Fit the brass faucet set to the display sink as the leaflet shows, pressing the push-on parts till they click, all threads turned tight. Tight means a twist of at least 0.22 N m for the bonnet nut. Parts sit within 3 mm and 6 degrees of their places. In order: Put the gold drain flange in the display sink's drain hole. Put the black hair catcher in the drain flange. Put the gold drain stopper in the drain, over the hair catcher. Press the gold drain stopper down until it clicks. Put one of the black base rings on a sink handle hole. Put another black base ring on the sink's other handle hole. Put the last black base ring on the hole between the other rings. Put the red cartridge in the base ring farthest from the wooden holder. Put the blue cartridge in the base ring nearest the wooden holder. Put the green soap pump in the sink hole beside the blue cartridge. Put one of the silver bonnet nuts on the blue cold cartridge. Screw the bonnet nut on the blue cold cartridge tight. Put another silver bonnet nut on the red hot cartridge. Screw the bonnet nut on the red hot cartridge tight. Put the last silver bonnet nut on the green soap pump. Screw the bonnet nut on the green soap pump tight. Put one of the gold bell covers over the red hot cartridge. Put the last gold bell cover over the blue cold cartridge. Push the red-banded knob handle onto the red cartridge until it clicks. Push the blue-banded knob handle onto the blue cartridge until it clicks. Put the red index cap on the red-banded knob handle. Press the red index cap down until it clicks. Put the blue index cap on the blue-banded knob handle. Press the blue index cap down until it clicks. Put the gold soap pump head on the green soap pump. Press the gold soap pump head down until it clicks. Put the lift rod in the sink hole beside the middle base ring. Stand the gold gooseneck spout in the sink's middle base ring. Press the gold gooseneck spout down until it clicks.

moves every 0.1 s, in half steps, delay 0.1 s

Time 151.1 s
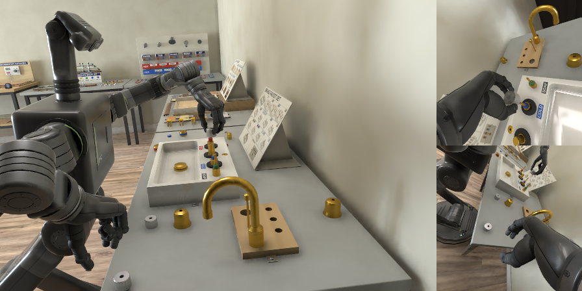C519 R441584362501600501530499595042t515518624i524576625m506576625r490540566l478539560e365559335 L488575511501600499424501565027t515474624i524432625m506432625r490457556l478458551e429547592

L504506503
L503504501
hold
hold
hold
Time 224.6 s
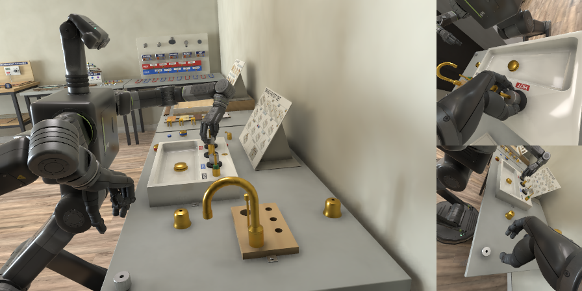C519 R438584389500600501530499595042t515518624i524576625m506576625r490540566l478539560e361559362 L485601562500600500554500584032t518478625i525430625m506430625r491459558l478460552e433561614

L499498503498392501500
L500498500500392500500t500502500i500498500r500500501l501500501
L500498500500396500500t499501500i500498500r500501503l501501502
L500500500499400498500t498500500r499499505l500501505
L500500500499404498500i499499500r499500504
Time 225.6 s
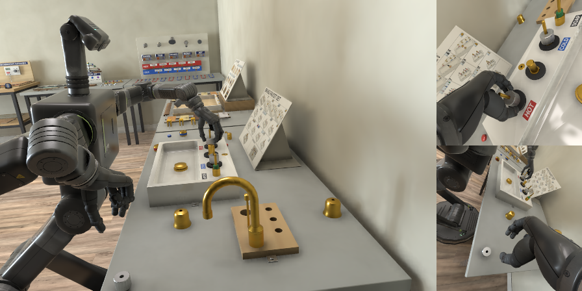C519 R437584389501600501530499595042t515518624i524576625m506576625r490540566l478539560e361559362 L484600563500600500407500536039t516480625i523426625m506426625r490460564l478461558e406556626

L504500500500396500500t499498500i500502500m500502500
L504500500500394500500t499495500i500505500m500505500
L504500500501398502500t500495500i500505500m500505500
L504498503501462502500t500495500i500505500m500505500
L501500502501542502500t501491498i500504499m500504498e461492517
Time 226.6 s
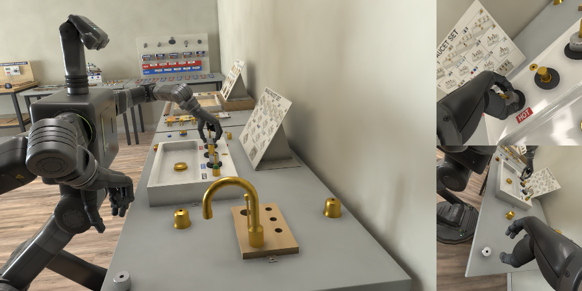C519 R437584389501600501530499595042t515518624i524576625m506576625r490540566l478539560e361559362 L484601562499600501401499513026t518473624i524433625m506431625r490460563l479461557e409557626

L505500504497592499500l500500498
L506500503498592501500r500500497l500500498e512498498
L506500503498594501500
L506500503497598499500t499462483r500499497l500499498
L508500502497602499500
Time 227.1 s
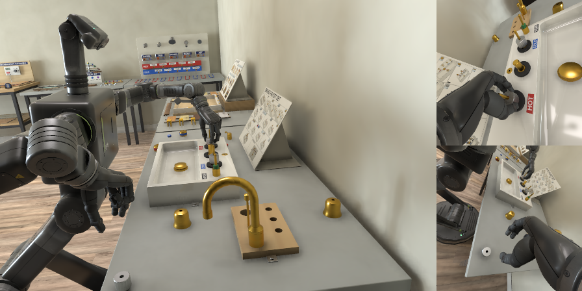C519 R437583389501600501530499595042t515518624i524576625m506576625r490540566l478539560e361559362 L483601562499600501442499582025t518473624i523434625m505432625r491460559l479461554e408557626

L508498502497606499500
L507498501497606499500t498462483r499499499l500499499e586508462
L506500499497608499500t498469487i498515495m501516493
L508498498500608500500t499487497i499506499m501507498r500500499
L507498496498600501500t500501500i500499500m499500500r501501500l500501501
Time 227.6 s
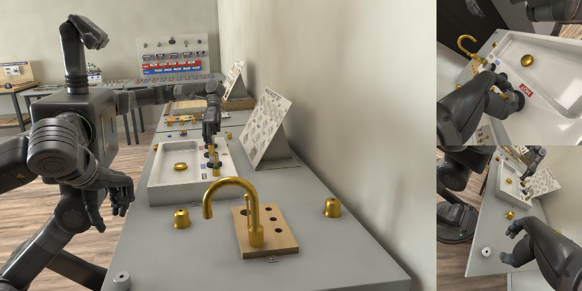C519 R437584389501600501530499595042t515518624i524576625m506576625r490540566l478539560e361559362 L483601563500600500530500595025t518473624i523434625m505431625r490459557l478459552e427560618

L505498497498536501500t500501500i500499500m499499500e530498479
L504500498498460501500t498501500i500499500m499498500
L502498499500416500500t498501500i500499500m500497500
L500498500500404500500t498505500i499496500m500495500r500500501e426494545
L500498500499402498500t498506499i499494500m501496500r500501502l500500503
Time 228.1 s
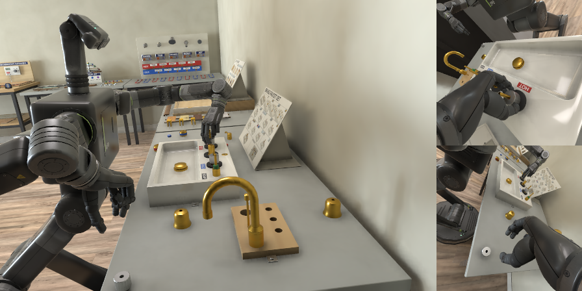C519 R437584389501600501530499595042t515518624i524576625m506576625r490540566l478539560e361559362 L484601563500600501539500592032t518477625i524430625m504429625r491460557l478460553e430560616

L500498500497404499500t496497500i500502500m502502500r499500509l501501507
L501498502498404501500t497495500m502504500
L501498502498408501500
L502500499499438498500t500499500i500501500
L502500499499474498500t502486496i499506498m500505498r500500499l500500499
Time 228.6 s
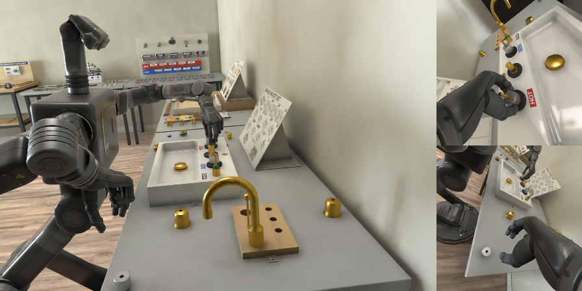C519 R437584389501600501530499595042t515518624i524576625m506576625r490540566l478539560e361559362 L484600563500600500455500589032t514477625i524430625m506430625r490460566l479461559e411558625

L502500499t504470490i498514496m499513495r500500497l500500498
Lt505459482i498520493m499518492l501500497
Lt505461483r500500497
L504498498500518500500t505460483i497520494m500518493r500500497l501499497
L504500498501554502500e535500490
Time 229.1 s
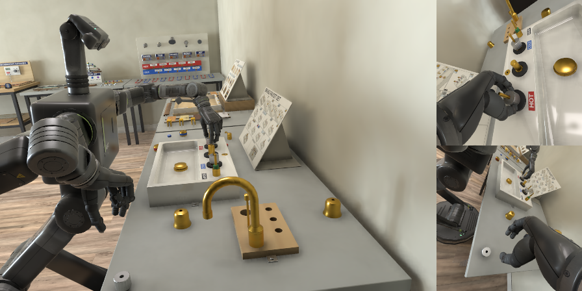C519 R437583389501600501530499595042t515518624i524576625m506576625r490540566l478539560e361559362 L484601563500600500445500584027t515474624i525432625m506432624r490460563l479461557e408558626

L504500498501584502500r500500497l500500498
L502500499498598501500r500500497l500500498
L502500499498600501500
L502500499500598500500r500499498l500499498e581502460
L502500499500600500500t502477493i499511497m499510497r500500499l500500499
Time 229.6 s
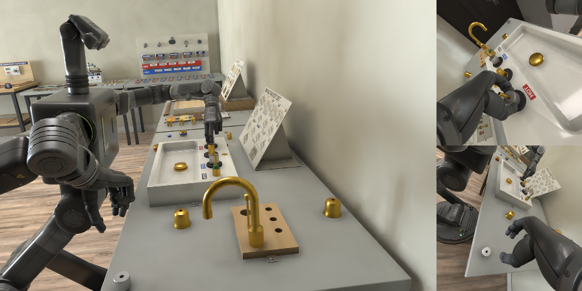C519 R437584389501600501530499595042t515518624i524576625m506576625r490540566l478539560e361559362 L484601563500600500509500600027t515475624i523432625m507432624r490460559l479460553e422560620

L502500499500600500500t500498500i500501500m500501500r500500501l500500501
L500500500499562503500t499501500i500499500m500499500
L498500501501484502500t498501500i500499500m501498500
L497500504501430502500t499501500i500499500m500497500
L497498504500434500500t500502500i500498500m500496500e447494533
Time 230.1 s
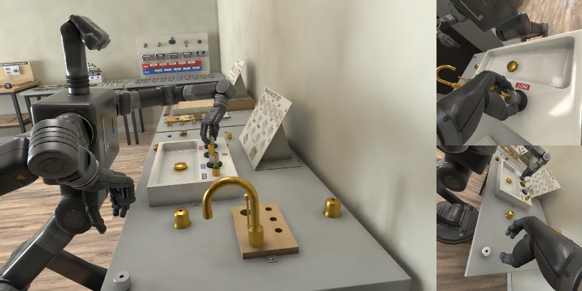C519 R438584389500600501530499595042t515518624i524576625m506576625r490540566l478539560e361559362 L485601562500600500558500581031t515477625i524430625m507432624r490460559l478460554e434560613

L499498503498452501500t501505499i500495500m500494500r500500502l500500502
L502498499499460498500t500504500i500497500
L502500499500462500500t500502500m500498501
L501500502500464500500t500499500r500500502l500500502
L501500502500450500500r500500502
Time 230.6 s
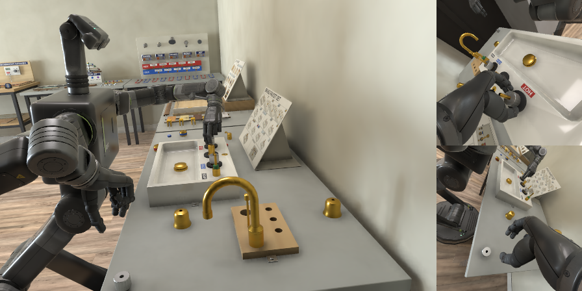C519 R437584389501600501530499595042t515518624i524576625m506576625r490540566l478539560e361559362 L484601562500600500515500599041t515482624i524426625m507425625r490460561l478460556e424559620

L501500502500422500500t500499500r500500502
L501498502500402500500r500500502l500500502
L500498500500402500500r500500502
L500498500499406498500r500500502e449482514
L502500499499408498500l501501501
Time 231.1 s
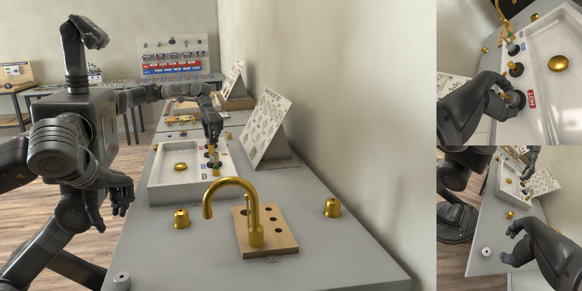C519 R437583389501600501530499595042t515518624i524576625m506576625r490540566l478539560e361559362 L484601563499600501449499586039t515481624i524426625m507426625r490460564l478460558e410558625

L502498499500408500500r500500501
L503500501500408500500
L504500503500406500500
L503500501500406500500
L504500500500398500500
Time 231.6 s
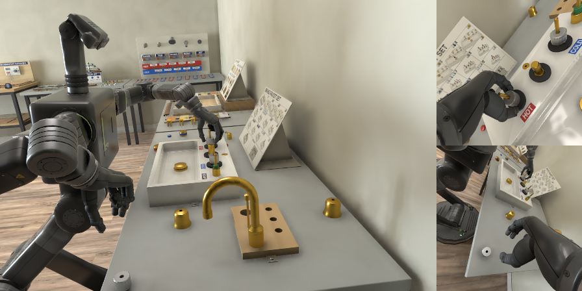C519 R437584389501600501530499595042t515518624i524576625m506576625r490540566l478539560e361558362 L484601563500600500402500521039t515480624i524426625m507426625r490460566l479461559e407556626

L504500500500390500500t500497500i500504500m500504500
L505500502500388500500t500495500i500505500m500505500
L503498501501408502500i500505500m500505500e591506455
L501500502501484502500t500496500i500505500m500505500
L501500502501564502500t500502500i500505500m500501500
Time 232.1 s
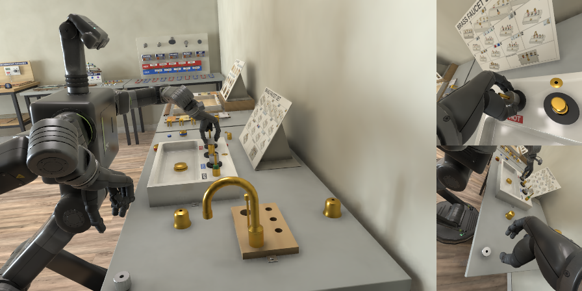C519 R437584389501600501530499595042t515518624i524576625m506576625r490540566l478539560e361559362 L484601562501600499423500436032t515477624i524431626m507429626r490460566l479461559e429559617

L497500504501604502500t500502500i500506500e402488546
L497500504500610500500t500489498i499504499m499505498
L499500503500606500500t502473492i498512496m499513495r500499498l500499498
L501502502500598500500t504461484i497520492m499520491r500500497l501500497
L503500501497594499500t502461483i497524491m499520491
